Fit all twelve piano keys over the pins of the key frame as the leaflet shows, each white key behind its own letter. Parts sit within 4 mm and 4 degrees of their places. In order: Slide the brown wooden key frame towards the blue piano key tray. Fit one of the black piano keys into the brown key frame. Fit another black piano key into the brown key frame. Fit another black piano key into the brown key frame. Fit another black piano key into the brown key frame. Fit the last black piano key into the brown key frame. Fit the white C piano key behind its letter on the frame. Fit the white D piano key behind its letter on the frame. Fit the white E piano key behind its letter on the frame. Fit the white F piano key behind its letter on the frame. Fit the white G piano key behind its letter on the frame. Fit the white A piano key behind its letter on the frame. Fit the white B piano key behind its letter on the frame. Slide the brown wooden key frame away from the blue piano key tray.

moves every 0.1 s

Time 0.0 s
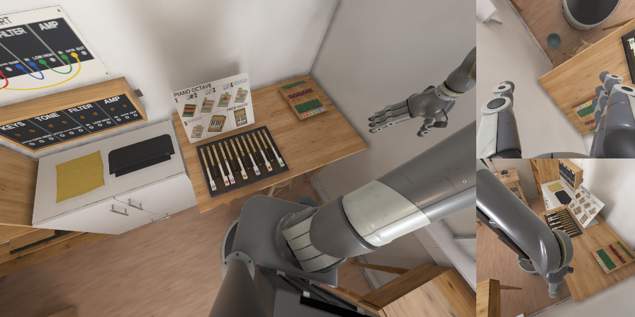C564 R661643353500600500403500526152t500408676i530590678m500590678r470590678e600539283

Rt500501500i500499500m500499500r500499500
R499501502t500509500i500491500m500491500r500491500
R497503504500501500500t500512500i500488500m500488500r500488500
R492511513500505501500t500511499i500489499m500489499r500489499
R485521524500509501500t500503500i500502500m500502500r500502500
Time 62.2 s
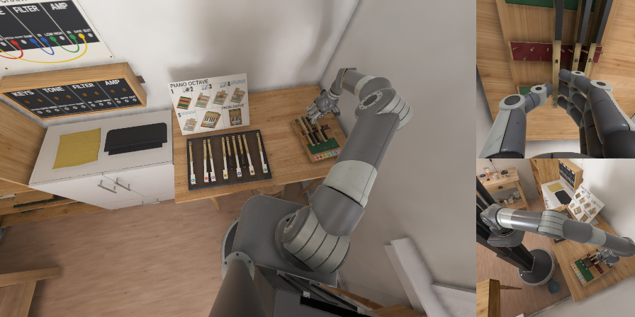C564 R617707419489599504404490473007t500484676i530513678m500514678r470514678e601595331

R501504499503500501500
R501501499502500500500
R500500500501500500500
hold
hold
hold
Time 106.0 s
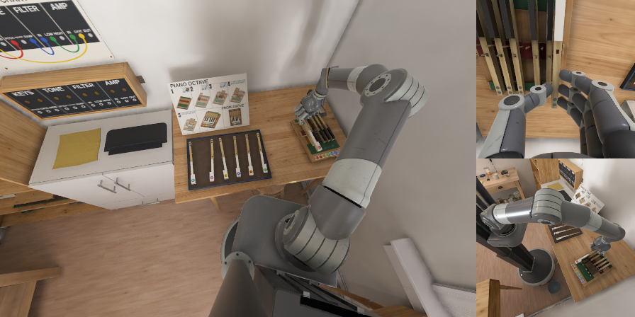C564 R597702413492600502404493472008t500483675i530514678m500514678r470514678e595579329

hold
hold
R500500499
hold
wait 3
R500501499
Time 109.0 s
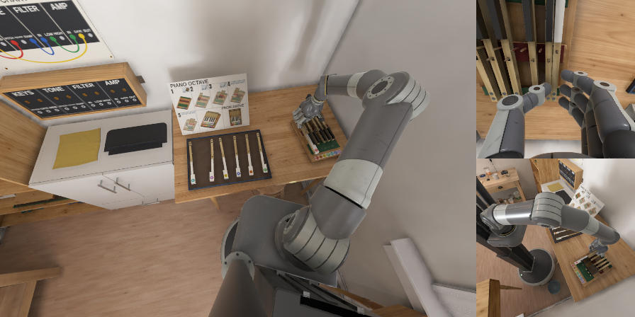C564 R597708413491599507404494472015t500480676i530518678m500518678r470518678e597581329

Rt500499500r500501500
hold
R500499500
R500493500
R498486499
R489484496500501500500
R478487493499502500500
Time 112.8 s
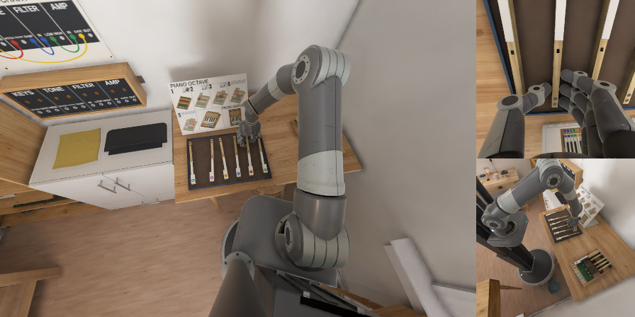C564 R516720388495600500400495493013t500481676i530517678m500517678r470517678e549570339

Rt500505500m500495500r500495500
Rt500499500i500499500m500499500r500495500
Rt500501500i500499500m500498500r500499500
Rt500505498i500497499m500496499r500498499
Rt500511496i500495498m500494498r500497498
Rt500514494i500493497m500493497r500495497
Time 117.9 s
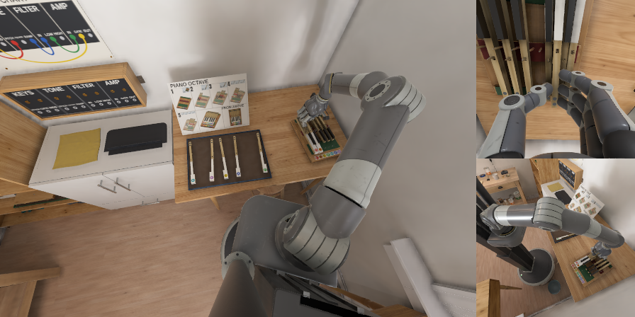C564 R603708415492599507404494472008t500483675i530514678m500514678r470514678e598584329

hold
hold
R500500500
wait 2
Rt500509497i500495498m500494498r500496499
Rt500503499i500498499m500498499r500499499
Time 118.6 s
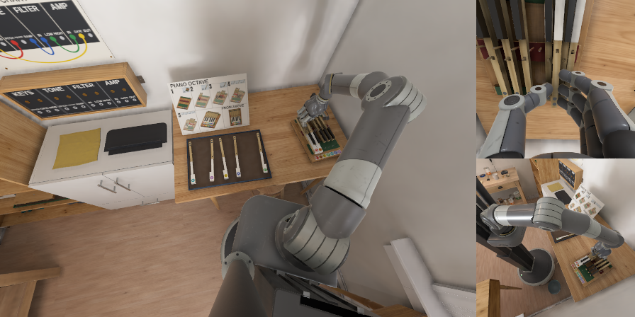C564 R603708415492599507404494472008t500483676i530514678m500514678r470514678e599584329

Rt500499500i500501500m500501500r500501500
Rt500498500i500502500m500502500r500502500
Rt500497500i500503500m500503500r500503500
hold
Rt500499500i500503500m500503500
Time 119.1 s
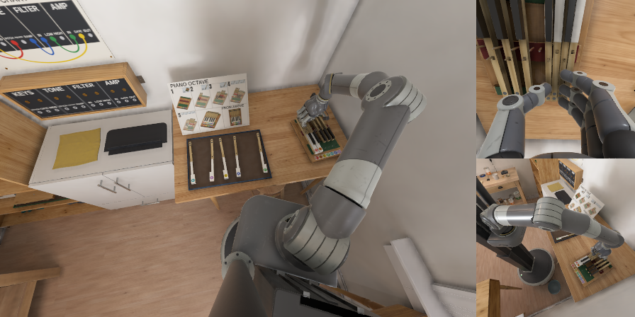C564 R603708415492599507404494472014t500480676i530517678m500517679r470517678e599584329

hold
hold
hold
R500493500
R498485499
R490483497
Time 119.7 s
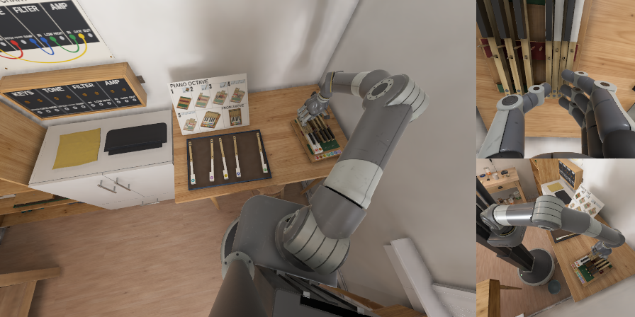C564 R603705415492599507404494472016t500480676i530519678m500519679r470518678e598581328

R478487493
R462492490499501500500
R447497486
R438499483498501500500
R434500482498502499500
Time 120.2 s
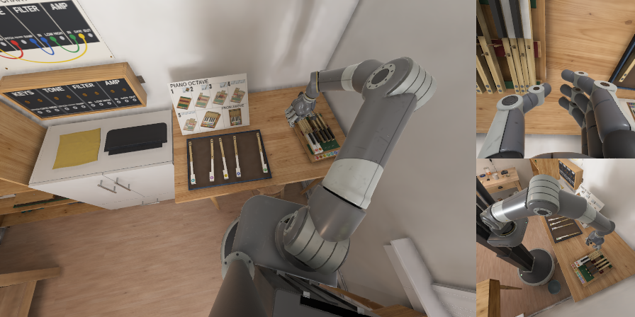C564 R580701409492600506404494474016t500480676i530519678m500519679r470518678e589570328

R434500482
R434500482499501500500e470486505
R433499482498501500500e469488505
R433500482498501500500
R433500481498501500500
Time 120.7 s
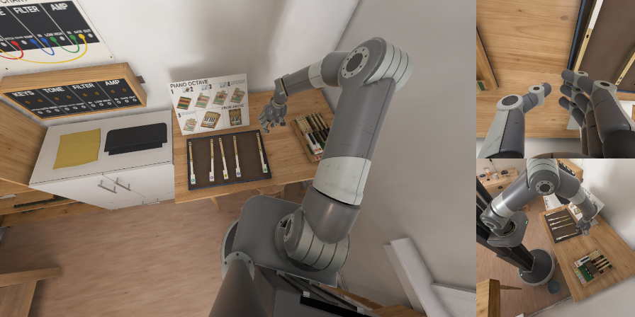C564 R543702399494600504403495477016t500480676i530519678m500519679r470518678e571562331

R434500481498501500500
R434499482499501500500
R434500482499502500500
R433500482498502500500
R434500482498501500500
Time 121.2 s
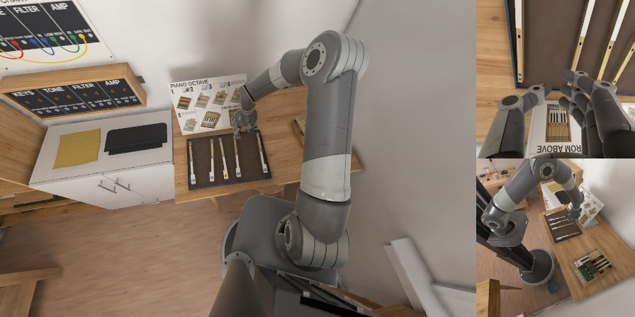C564 R507702389494600501402495480016t500480676i530519678m500519679r470518678e549560333

R437504482499501500500
R442510484499501500500
R455518488
R471523492
R486519495500500500500
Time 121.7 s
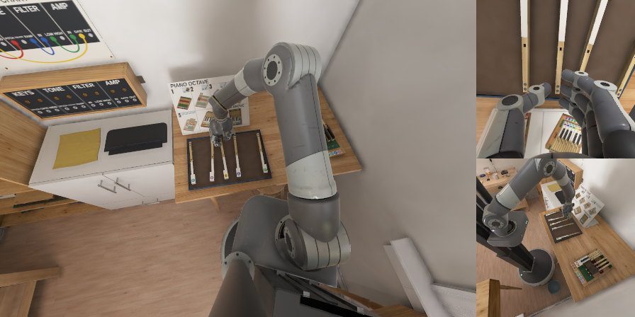C564 R480709382495600499402495481016t500480676i530519678m500519679r470518678e530566336

R496511498
R500504500
R500502500500500501500
hold
hold
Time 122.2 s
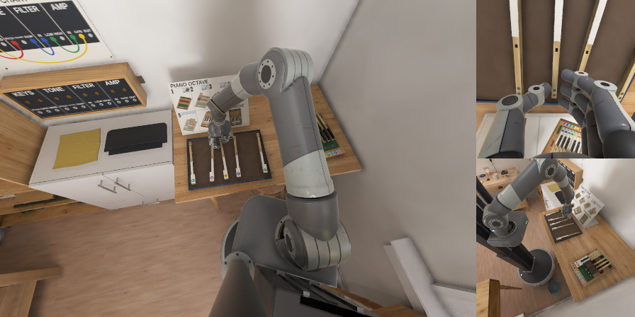C564 R478712382495600499402495482016t500480676i530519678m500519679r470518678e528569337

hold
R500501500
R500504500
R500509500
R500513500
R500514500
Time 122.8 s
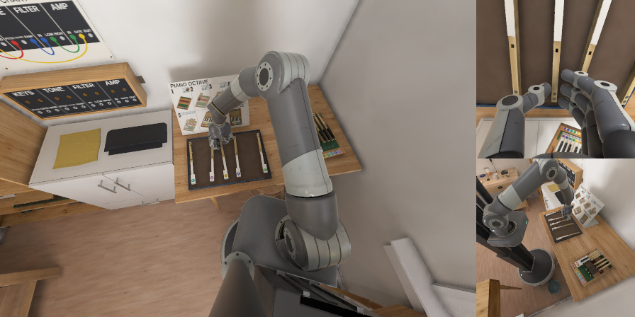C564 R478717382495600499402495482016t500480676i530519678m500519679r470518678e528571338

R500514500
R500510500500500500500
R500506500
hold
hold
Rt500504500i500495499m500495499r500497500
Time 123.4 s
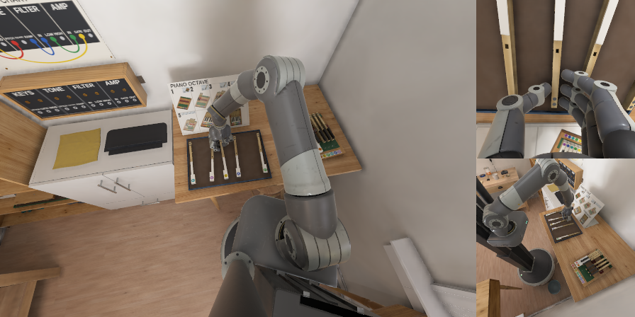C564 R478721382495600499402495482016t500480676i530519678m500519679r470518678e526575339

Rt500505500m500494499r500496500
Rt500505500i500495500r500496500
Rt500501500i500495500m500499500r500496500
Rt500503499i500499500m500499500r500499500
Rt500508497i500497499m500496499r500497499
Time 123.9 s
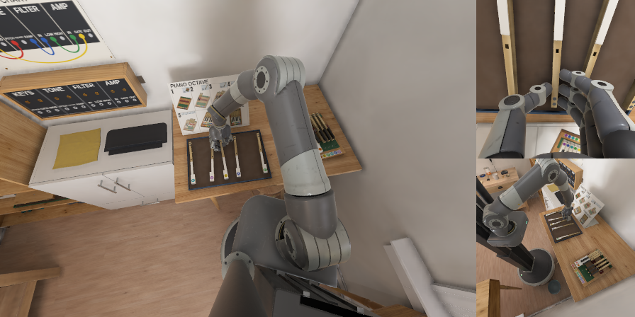C564 R478720382495600499402495482010t500482676i530515679m500515678r470515678e527575339

Rt500513495i500496498m500494498r500495498
Rt500513494i500495497
Rt500513494i500493497m500493497r500493497
Rt500513495
Rt500512495
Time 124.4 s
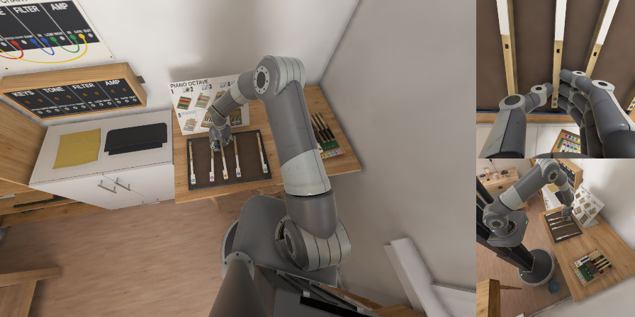C564 R478721382495600499402495482008t500484676i530515678m500515678r470514678e527575339

hold
hold
R500495500
R501487500
R503471500
R506458501
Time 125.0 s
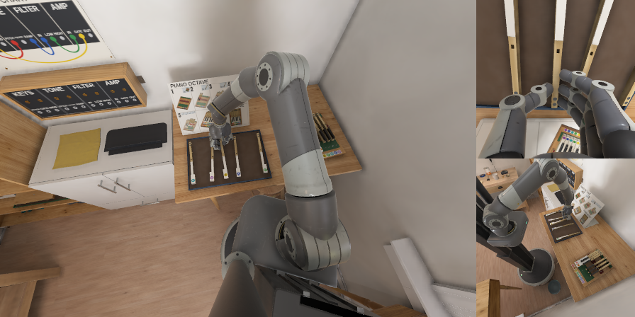C564 R479714382495600499402495482008t500484676i530515678m500515678r470514678e528570337

R517458505
R531467509
R546481513500499500500
R557493516
R562499517500499500500
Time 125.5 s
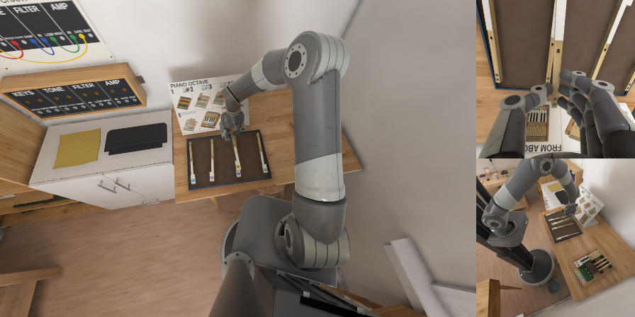C564 R498700387495600500402495481008t500484676i530515678m500515678r470514678e543559333

R563499518500498501500
R563499517
R563500517500499500500
R563500517
R563500517500499500500
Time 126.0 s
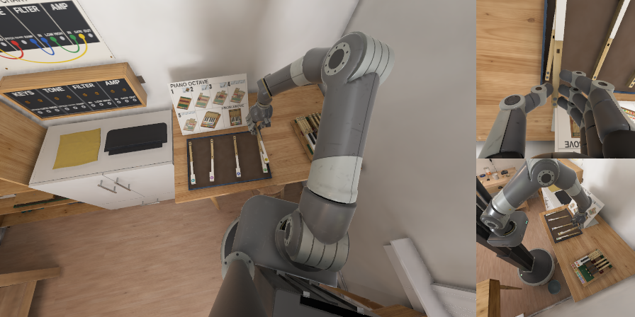C564 R532700396494600500403494478008t500484676i530515678m500515678r470514678e565560332

R563500517501499500500
R563500517501499500500
R563499517501499500500
R563500517501499500500
R563500518501499500500
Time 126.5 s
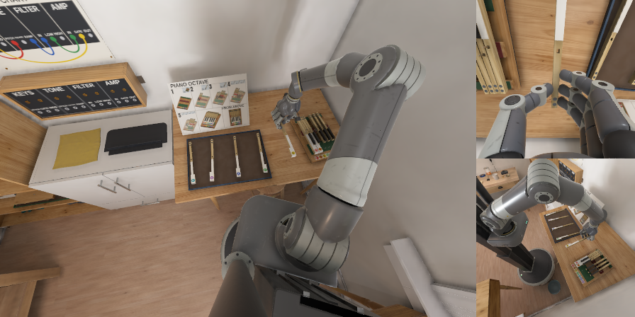C564 R567699405493600501403494476008t500484676i530515678m500515678r470514678e583567330

R562500517500499500500
R562499517500499500500
R561500517501498500500
R556500515
R547500513
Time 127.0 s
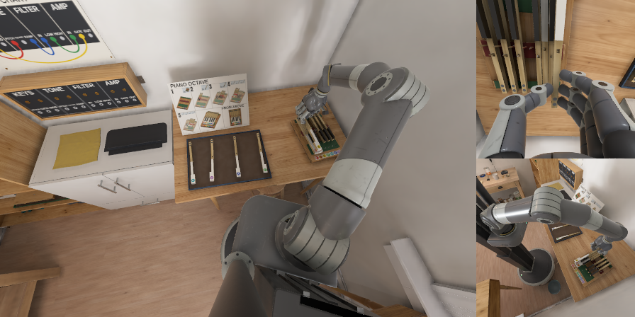C564 R601699414492600502404493473008t500484676i530515678m500515678r470514678e596579329

R532503509501500500500
R518507505
R508508502
R502506501
R499504500
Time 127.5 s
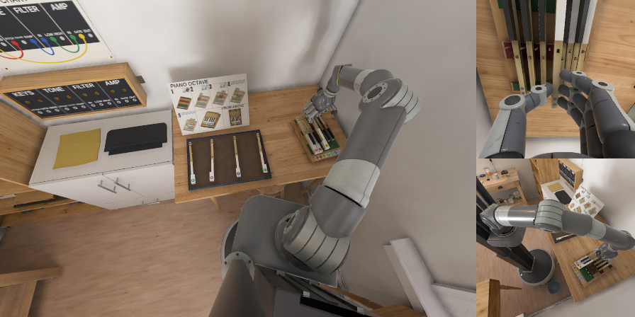C564 R611702417491600502404492473008t500484676i530515678m500515678r470514678e599587330

hold
hold
hold
hold
R500499500500499500500
hold
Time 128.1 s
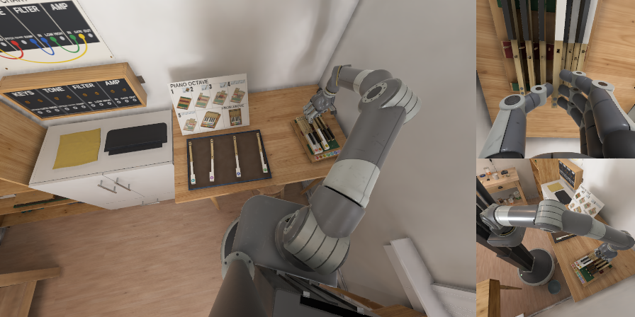C564 R610703417492600502404493472008t500484676i530515678m500515678r470514678e599586330

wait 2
R500500500
R499501500500499499500
R499504500
R499506500
R500507500
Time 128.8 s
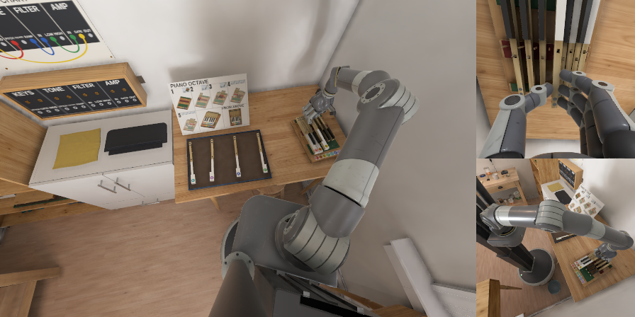C564 R610705417493600502404494471008t500484676i530515678m500515678r470514678e598587331

R501508500501500500500
R500508499502500500500
R500507499503500501500
R500504499
R500502499502500501500
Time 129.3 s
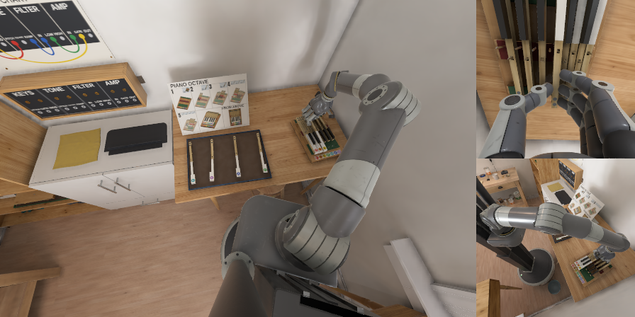C564 R610708417492599506405494471008t500484676i530515678m500515678r470514678e600588330

R500500500
hold
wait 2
Rt500506498i500496499m500496499r500497499
Rt500501500i500499500m500499500r500499500
Rt500498500i500502500m500502500r500502500
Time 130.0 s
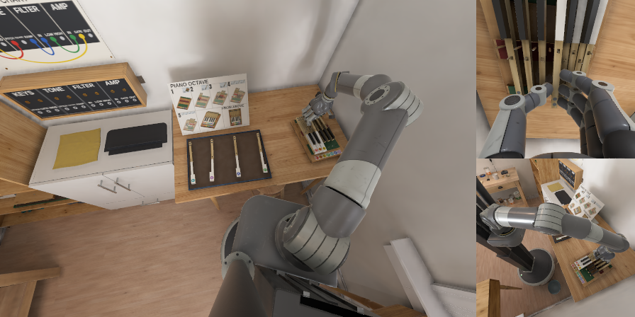C564 R610708417491599507405494471009t500483676i530515678m500515678r470515678e601588329

Rt500497500i500503500m500503500r500503500
hold
hold
Rr500501500
Rt500499500m500501500r500501500
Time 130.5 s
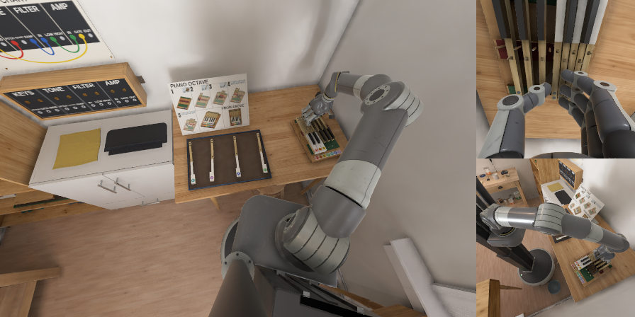C564 R610708417491599507405494471015t500480676i530518678m500518678r470518678e601588329

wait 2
R499494500
R498488499
R492485496
R483487492499501499500
R468492488499503499500
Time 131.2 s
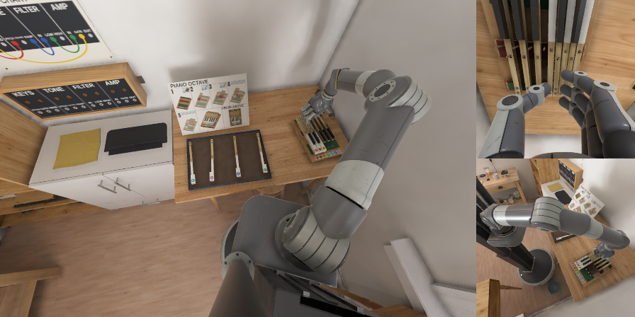C564 R606703415492599506404494472016t500480676i530518678m500518678r470518678e599582328

R455497483498504499500
R447500479498504499500
R444500477498505500500
R442500476497505500500
R441500476497505499500
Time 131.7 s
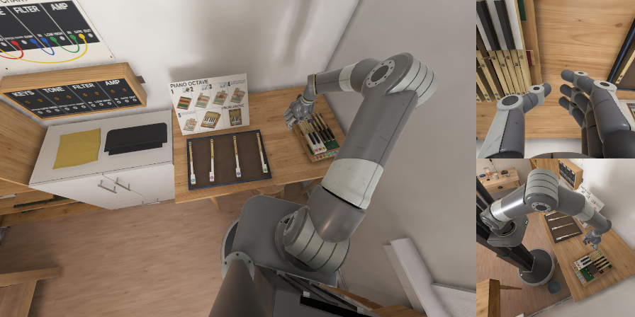C564 R578702404494600504402495480016t500479676i530518678m500518678r470518678e587567328

R441500476497505499500
R442501477497504500500
R447506478498504500500
R453513481498504500500
R465519486498503500500
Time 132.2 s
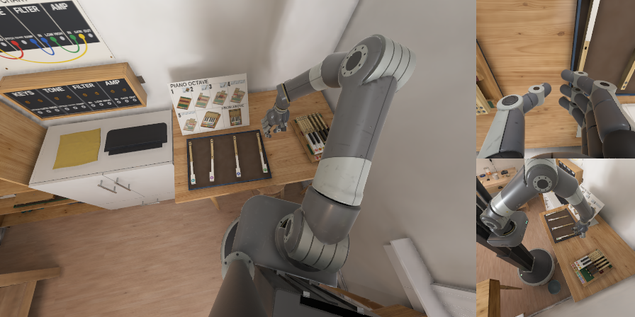C564 R548705392495600501401495489016t500479676i530518678m500518678r470518678e570561331

R479522491
R490517496
R497510498
R500504500500501500500
hold
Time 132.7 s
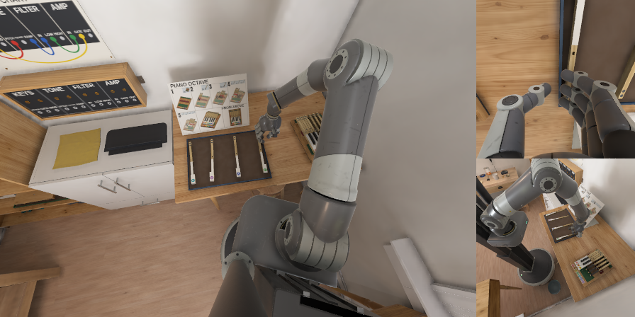C564 R542713390495600500401495491016t500480676i530518678m500519678r470518678e566565334

hold
hold
hold
R499501500
R498504500
R499509500
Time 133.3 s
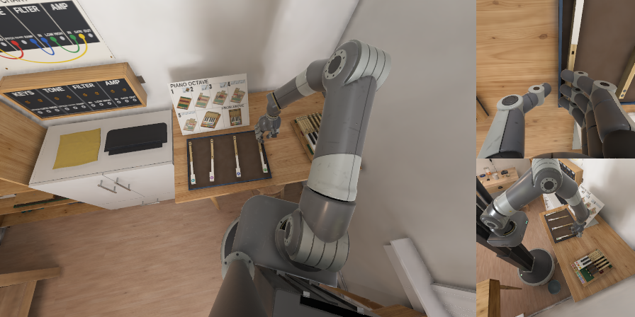C564 R542714390495600500400495491016t500480676i530518678m500519678r470518678e566565335

R499513500
R499511500500500501500
R499506500
hold
R498501499
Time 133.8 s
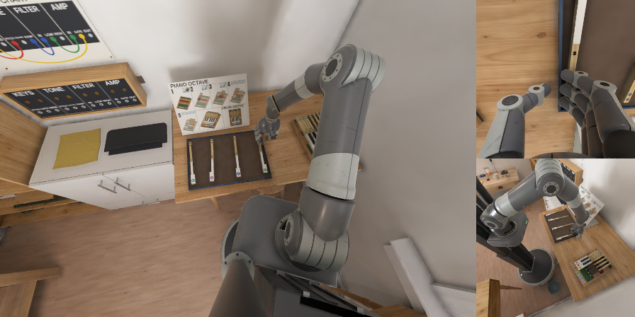C564 R541718390495600500401495491016t500480676i530518678m500519678r470518678e566569337

R496500499
R495500499
R494500499
R493500499
R493500499i500501500
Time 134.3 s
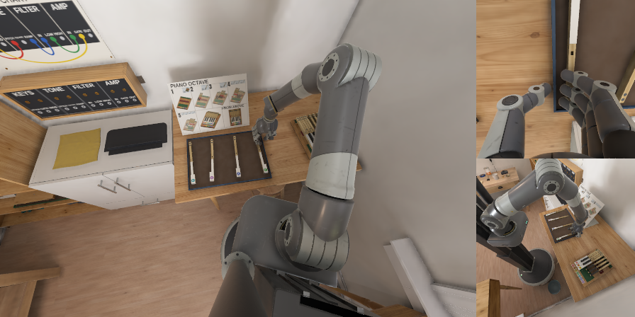C564 R538718390495600500401495491016t500480676i530518678m500518678r470518678e564568337

R494500499
R496500500
R498499500
R499493500
R498487499500499500500
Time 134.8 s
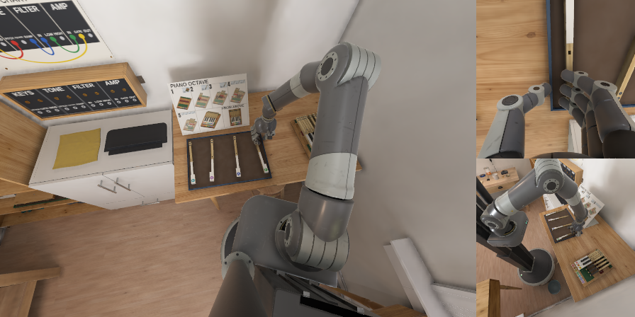C564 R536716389495600500401495491016t500479676i530518678m500518678r470518678e563567336

R492486497500496500500
R485489496500494500500
R483494496500494500500
R487498496500495500500
R493500497
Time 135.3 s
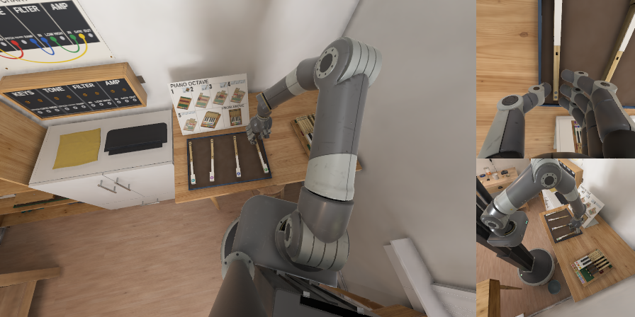C564 R530712387495600499402495482016t500479676i530518678m500518678r470518678e560564335

hold
hold
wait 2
R500502500500499500500
R500505500500498499500
R499509500500498499500
